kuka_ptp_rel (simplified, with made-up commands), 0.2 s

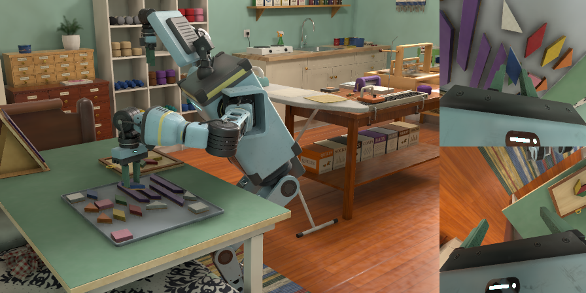R joints 52 128 17 108 140 -110 26, 293 -403 1195, 0 0 -100, 0 100 0, 110. L joints 118 67 -79 104 90 -99 -20, 497 388 904, 0 1 -100, 83 55 1, 30. Torso joints 337. Base. Camera 646 1889 1455, -28 -92 -28, -96 29 -1

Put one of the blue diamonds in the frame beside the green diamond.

L: PTP_REL {A1 -0.70, A2 -5.03, A3 0.89, A4 4.32, A5 0.32, A6 -0.58, A7 20.00}
L: GRIP(26.7)
